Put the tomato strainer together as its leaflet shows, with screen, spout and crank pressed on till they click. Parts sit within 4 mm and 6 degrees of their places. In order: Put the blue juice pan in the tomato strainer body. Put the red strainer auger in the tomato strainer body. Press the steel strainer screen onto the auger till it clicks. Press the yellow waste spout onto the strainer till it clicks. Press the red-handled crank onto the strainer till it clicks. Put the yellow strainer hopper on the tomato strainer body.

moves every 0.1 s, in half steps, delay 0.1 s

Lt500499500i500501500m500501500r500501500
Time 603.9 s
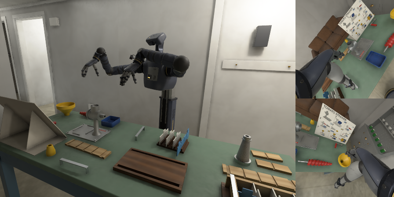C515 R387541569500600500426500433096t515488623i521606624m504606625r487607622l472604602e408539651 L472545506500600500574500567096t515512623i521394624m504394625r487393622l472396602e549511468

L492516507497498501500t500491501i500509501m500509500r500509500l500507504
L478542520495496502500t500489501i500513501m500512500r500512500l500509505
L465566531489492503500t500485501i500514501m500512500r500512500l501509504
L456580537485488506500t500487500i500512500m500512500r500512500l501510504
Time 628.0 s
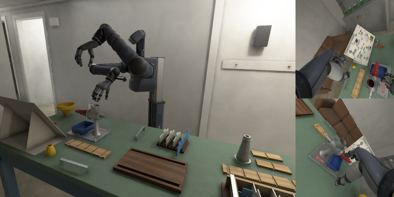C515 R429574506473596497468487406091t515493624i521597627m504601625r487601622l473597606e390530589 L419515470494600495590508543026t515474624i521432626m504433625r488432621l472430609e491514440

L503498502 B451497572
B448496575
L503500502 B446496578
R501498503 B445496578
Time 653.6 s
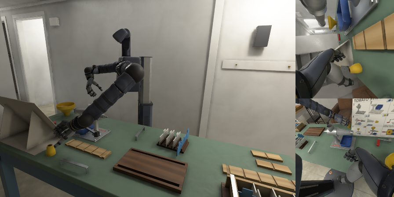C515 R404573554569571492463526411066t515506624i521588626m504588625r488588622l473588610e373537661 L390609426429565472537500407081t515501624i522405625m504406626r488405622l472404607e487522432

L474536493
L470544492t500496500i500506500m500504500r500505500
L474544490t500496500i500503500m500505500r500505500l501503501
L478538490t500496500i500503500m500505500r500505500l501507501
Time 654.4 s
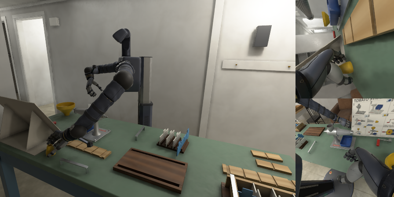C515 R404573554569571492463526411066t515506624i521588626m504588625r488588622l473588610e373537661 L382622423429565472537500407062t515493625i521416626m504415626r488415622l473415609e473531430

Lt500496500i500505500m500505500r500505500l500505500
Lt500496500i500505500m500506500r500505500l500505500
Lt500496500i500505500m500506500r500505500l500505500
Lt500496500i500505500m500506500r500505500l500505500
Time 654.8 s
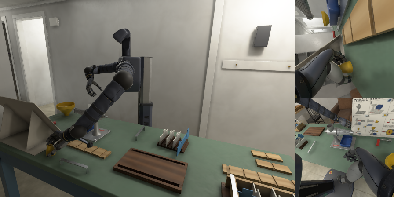C515 R404573554569571492463526411066t515506624i521588626m504588625r488588622l473588610e373537661 L382622423429565472537500407053t515489625i521421626m504420626r488421622l473420609e474531430

Lt500495500i500505500m500506500r500505500l500505500
Lt500495500i500506500m500506500r500505500l500505500
Lt500495500i500506500m500506500r500505500l500505500
Lt500495500i500506500m500506500r500505500l500505500
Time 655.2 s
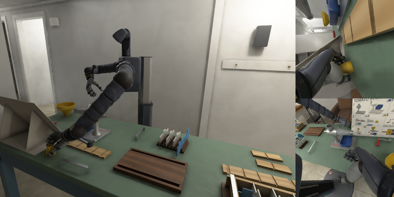C515 R404573554569571492463526411066t515506624i521588626m504588625r488588622l473588610e373537661 L382622423429565472537500407040t515483625i521428626m504429626r488427622l472427609e474531430

Lt500499500i500501500m500506500r500505500l500505500
Lm500506500r500505500l500505500
Lt501487498i500508498m500503498r500506500l500505500
Lt502475494i500513496m501504497
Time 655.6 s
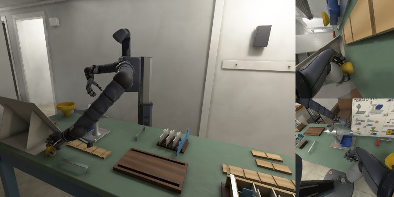C515 R404573554569571492463526411066t515506624i521588626m504588625r488588622l473588610e373537661 L382622423429565472537500407036t515484625i521430626m504434626r488434622l472433609e474531430

Lt502475494m501504497
Li499513497m500507498r500502500l500501500
Li499515497
L499496502500502500500t502477494i499516496m500509497
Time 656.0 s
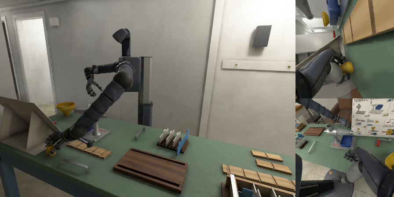C515 R404573554569571492463526411066t515506624i521588626m504588625r488588622l473588610e373537661 L382622423429565472537500407033t515480624i521430625m504433625r488438622l472437609e474530430

L500472500501504498500
L500442500503508495500t502476494i499517495
L501424503505518487500t502475494
L502418505506526481500t503473493i499517495
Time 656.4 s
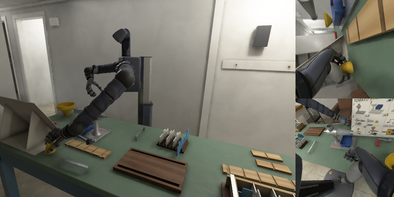C515 R404573554570571492463526411066t515506624i521588626m504588625r488588622l473588610e373537661 L382615423429566475534500406033t515480624i521430626m504434626r488439622l472437609e477528430

L504418509507528474500t503470491i500519494m501509496
L505416512507528472500m501510496
L506412517505528471500t503470491
L508410527502526471500
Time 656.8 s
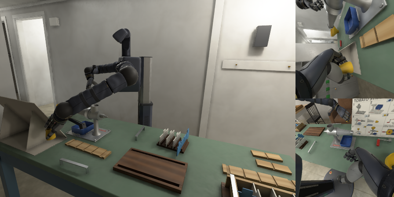C515 R404573554570571492463526411066t515506624i521588626m504588625r488588622l473588610e373537661 L383598426438578491515501401032t515480624i522431626m504434625r488439622l472437609e479525431

L509408537500524470500
L510408544500524468500
L506408554498522467500
L506410563494520467500
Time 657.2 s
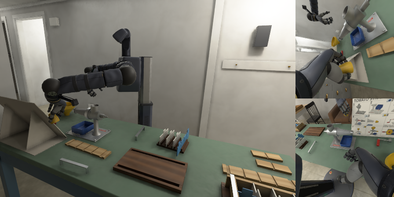C515 R404573554569571492463526411066t515506624i521588626m504588625r488588622l473588610e373537661 L386578433456590501497500400032t515480624i522431626m504434625r488439622l472437609e476525430

L505418574489518466500
Re500502500 L499426584487516465500e435492498
L490442591485512466500
L484458594481510469500
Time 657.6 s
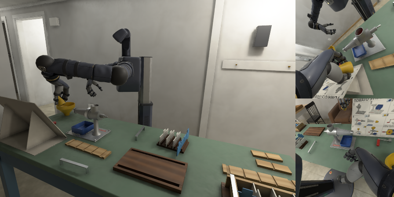C515 R404573554569571492463526411066t515506624i521588626m504588625r488588622l473588610e373537661 L388561448480598498483495402032t515480624i522431626m504434625r488439622l472437609e466524429

L476486596478506469500
L469506593474502472500
L465526583471500474500
L465540574470500476500
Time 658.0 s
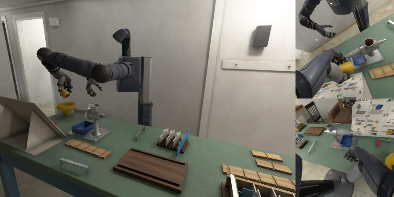C515 R404573554569571492463526411066t515506624i521588626m504588625r488588622l473588610e373537661 L383556468502598482476483404032t515480624i522431626m504434625r488439622l472437609e445523432

L467550567471498479500e407496540
L469558560469496482500e411500544
L472562553468494484500
L478566547467494486500
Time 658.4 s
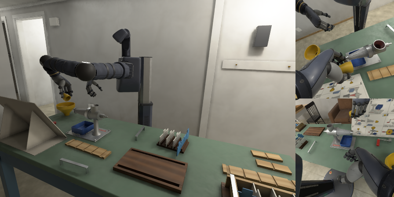C515 R404573554569571492463526411066t515506624i521588626m504588625r488588622l473588610e373537661 L377566482518589459473464411032t515480624i522431626m504434625r488439622l472437609e424522440

L483566543466494488500
L490564543466494488500e435508555
L496562539465494489500e439496555
L500560537465494492500t504470491i498519494m500509497e444500558
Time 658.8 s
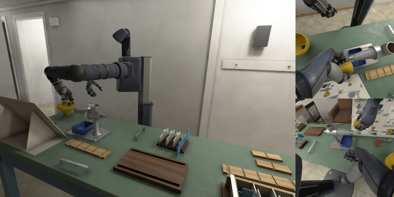C515 R404573554570571492463526411066t515506624i521588626m504588625r488588622l473588610e373537661 L373580491530573439472445421032t515480624i522431626m504434625r488439622l472437609e409525452

L502550529472494493500e456502551
L504536521480494495500e467496539
L503520511488496498500
L503508504
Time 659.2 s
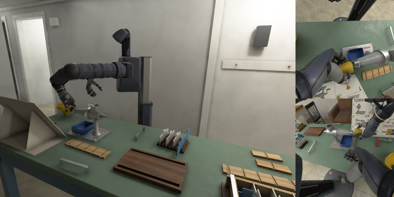C515 R404573554569571492463526411066t515506624i521588626m504588625r488588622l473588610e373537661 L374590497537556426472431434032t516480624i521431626m504434625r488439622l472437609e399525463

L502502501
hold
hold
L510504499497500494500
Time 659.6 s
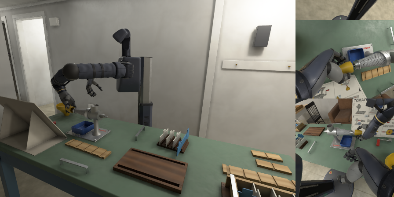C515 R404573554569571492463526411066t515506624i521588626m504588625r488588622l473588610e373537661 L374591497538554425472429435032t516480624i521431626m504434625r488439622l472437609e398525464

L519506495495498488500e495496504
L523506492e501490498
Re500500500 L524502490499498497500e508484491
L526502490
